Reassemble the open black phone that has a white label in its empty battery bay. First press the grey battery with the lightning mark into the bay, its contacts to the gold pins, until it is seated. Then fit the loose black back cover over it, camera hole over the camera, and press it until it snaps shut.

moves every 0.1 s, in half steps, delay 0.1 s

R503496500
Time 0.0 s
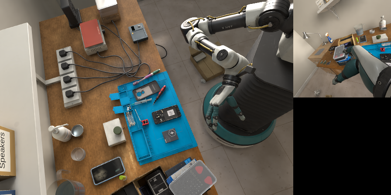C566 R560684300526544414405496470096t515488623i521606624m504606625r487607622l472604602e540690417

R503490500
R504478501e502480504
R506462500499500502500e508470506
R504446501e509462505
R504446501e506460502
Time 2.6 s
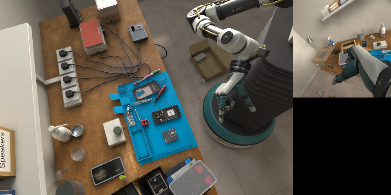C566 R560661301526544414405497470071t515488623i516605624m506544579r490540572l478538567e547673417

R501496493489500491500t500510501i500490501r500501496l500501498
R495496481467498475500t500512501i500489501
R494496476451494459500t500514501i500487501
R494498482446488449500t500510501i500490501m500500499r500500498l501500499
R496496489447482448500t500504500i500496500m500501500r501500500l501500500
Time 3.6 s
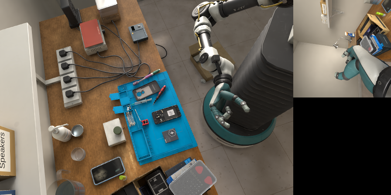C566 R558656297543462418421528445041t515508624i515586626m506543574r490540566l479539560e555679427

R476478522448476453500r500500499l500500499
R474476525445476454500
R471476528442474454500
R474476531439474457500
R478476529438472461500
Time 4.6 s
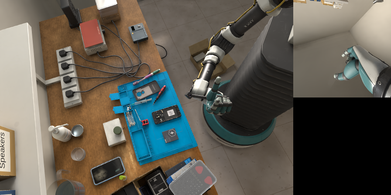C566 R543644316497403524480477405047t515504625i515589626m506543575r490540566l478539559e577700401

R498484512439464483500
R502490507462478489500
R502494504
hold
hold
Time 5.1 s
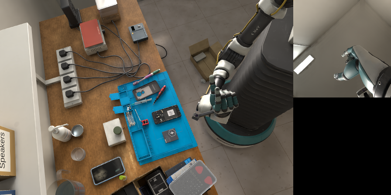C566 R541642319474423558496441419047t515504625i515589626m506543575r490540566l478539559e584702385

hold
hold
R506496500
R507494501
R506494500
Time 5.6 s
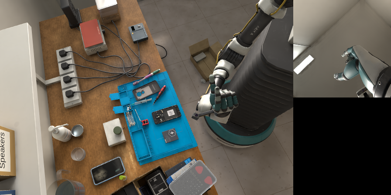C566 R541642319474423558496441419047t515504625i515589626m506543575r490540566l478539559e583702385

hold
R503496500
hold
R502496501493496499500
R498496506470480493500
R494498508446466486500
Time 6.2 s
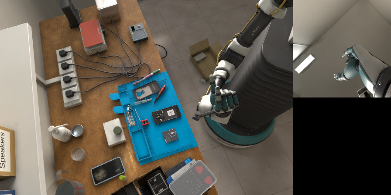C566 R541641320471426561498437422047t515504625i515589626m506543575r490540566l478539559e584702384

R486504507436462486500
R481514507433462486500
R475526508433464483500
R471540507432466482500
R466556503430468481500
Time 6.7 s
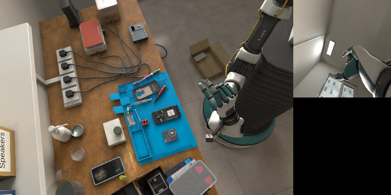C566 R534648322439476575505404473047t515504625i515589626m506543575r490540566l478539559e590699368

R462570499431472479500
R461580496436476477500
R463590495437480476500
R465594492440484475500
R468596489441488477500
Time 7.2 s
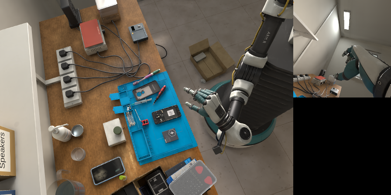C566 R522672321424532556485407533047t515504625i515589626m506543575r490540566l478539559e595695358

R472598484441492477500
R474598481443494478500
R478598479443496478500
R484596476441500480500
R488594471440504481500
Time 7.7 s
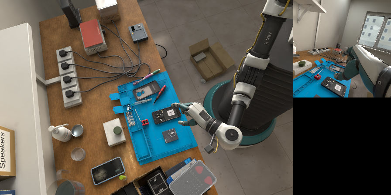C566 R515702314432569523466442574047t515504625i515589626m506543575r490540566l478539559e595693354

R492586469443506481500
R496578471446508483500
R499564473452512486500
R504548477462512486500
R506534484471510488500
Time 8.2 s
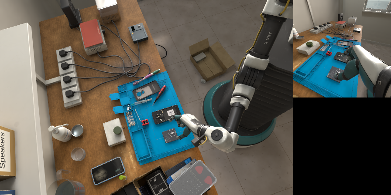C566 R513725305444582490468489594047t515504625i515589626m506543575r490540566l478539559e593691351

R505516491484504494500
hold
R504496501500500500500
hold
R500502500
R493524502500498500500
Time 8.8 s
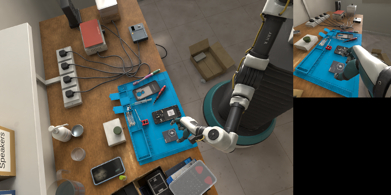C566 R514728303446583484471500596047t515504625i515589626m506543575r490540566l478539559e593690351

R487542503
R487548503
R489544501
R496532502
R499522502500498500500
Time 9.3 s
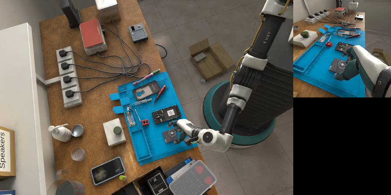C566 R511739303447583483470500596047t515504625i515589626m506543575r490540566l478539559e590689350

hold
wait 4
R502496501
hold
hold
R502496501
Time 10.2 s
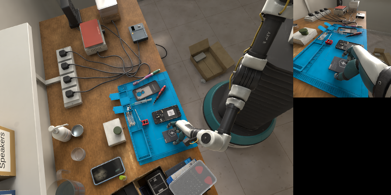C566 R510743303447583483470500595047t515504625i515589626m506543575r490540566l478539559e589688350

R500498500t500504500i500497500
R500502500
hold
Rt500503500i500497500
Rt500503500i500497500
Ri499496500
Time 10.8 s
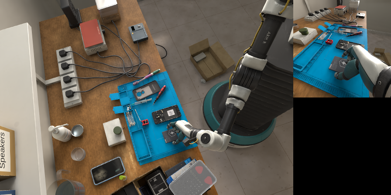C566 R510743303447583483470500595043t515507625i516586626m506543575r490540566l478539559e589688350

R502500501t499503500
Rt499503500
Ri500497500
Rt499503500
Ri500501500
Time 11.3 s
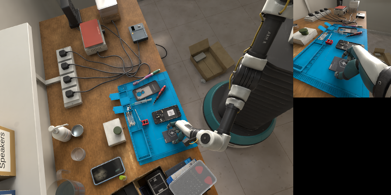C566 R510743303447583483470500595040t516509625i515585626m506543575r490540566l478539559e589688350

Rt499504500
hold
R503498503
Rt499504500i500501500
hold
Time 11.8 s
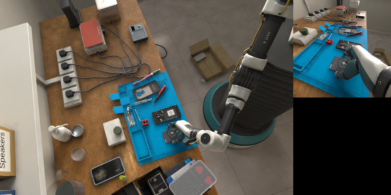C566 R510743303447583483470500595039t516510625i515586626m506543575r490540566l478539559e589688350

Rt499500500i500500499
R502498501t500506500i500493500m500500498r500500499
Rt500513498i501486499m500500497r500500497l501500497
Rt500518498i501483499m500500497
Rt499512498i500490499m500500497r500500497
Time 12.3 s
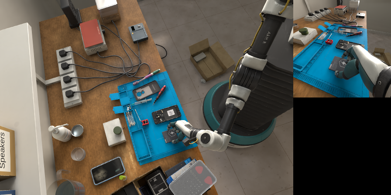C566 R510743303447583483470500595032t516514625i516580625m506543573r490540565l479539559e589688350

Rt499511499i500492499m500500497r500500497l501500498
Rt499512498i500490498m500500497l500500498
Rt500513498i501489498m501500497r500500497l500500498
Rt500514497i501488498m501500497l500501498
Rt500515497i501487498m500500497r500501497l500501498
hold
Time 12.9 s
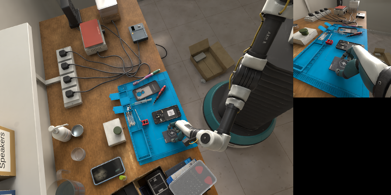C566 R510743303447583483470500595025t516519624i516575625m507544567r490540560l479540554e589688350

Rm500500497r500501498l500501498
hold
R503486505
R503466513m500501499r499501499l500501499
R503450531500500497500
R505450556499500492500
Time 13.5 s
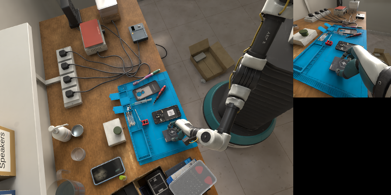C566 R510740304447583483470500595025t516519624i516576625m507544563r490541557l478541551e590690352

R505460575499500486500
R502476582499500486500m500501500r500501499
R501494579499500486500
R503504571500500484500
R502510557500500484500
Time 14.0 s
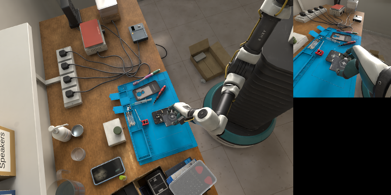C566 R510733323457588481469505595026t515519624i516576625m507545563r490543556l478542551e590699368

R500514537499500486500
R502512520501500490500
R502504507
hold
hold
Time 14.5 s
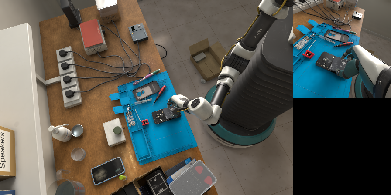C566 R511736332467592481470509595026t515519624i516576625m507545563r490543556l478542551e587701376

R506504502493504512500
R507512504489506522500
R507512504492504519500
R504506501497500510500
R502502504499500507500
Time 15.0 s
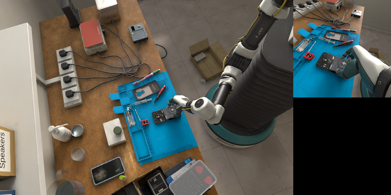C566 R511738332456587477472510595026t515519624i516576625m507545563r490543556l478542551e591703379

R500500503500500506500
R500502500507500511500
R503504497513500513500
R502504494509500511500
R500500497502500507500
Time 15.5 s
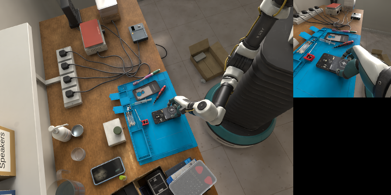C566 R511740333450584480471505596026t515519624i516576625m507545563r490543556l478542551e593703378

R500500500
hold
R502500501
hold
hold
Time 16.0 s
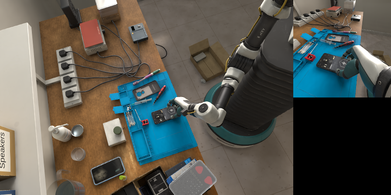C566 R510741332447583482471502596026t516519624i516576625m507545563r490543556l478542551e594703378

Rt500513498i501488498m500499501r500500501l500500501
Rt499506499i500494499m500499505r500499504l501498504
R502498501t499498500i499501500m500500507r500498508l501498506
Rt499495500i499504500m500499509r500499505l501498506
Rt499494500m500499507l500499504
Ri500504500r500500502l500499503
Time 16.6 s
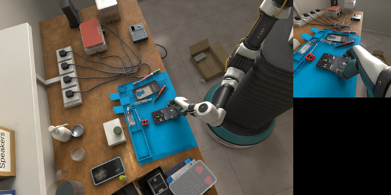C566 R510741332447583482471502596028t515517624i515576625m507544572r490541562l479540557e594703378

Rt500498500i500504500l500500502
Ri500504500r500500502
R501494498r500500502
R501492498
R502490501t500501500i500501500r500499501
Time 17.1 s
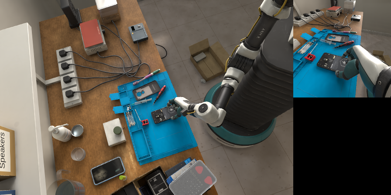C566 R510741332447583482471502596033t515514624i515581625m507543574r490541565l478539559e594703378

R502490501i500499500
R502492501i500498500
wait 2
R503496500
hold
R502496501t500510500i500490500
